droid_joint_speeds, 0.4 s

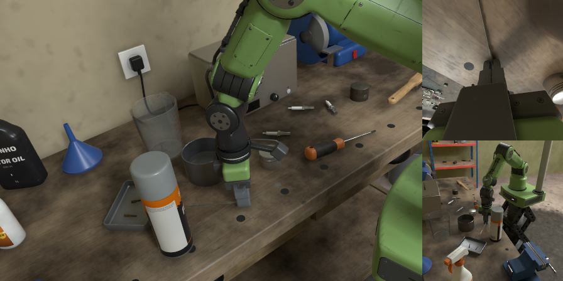R joints -25 53 -11 105 -9 24 -18, 401 132 13, -2 -2 -100, 64 -77 0, 6. Torso joints 299. Camera 22 515 551, 62 -53 -57, -72 -68 -15

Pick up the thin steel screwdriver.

[0.00, 0.00, 0.00, 0.00, 0.00, 0.00, 0.00, 0.70, 0.000]
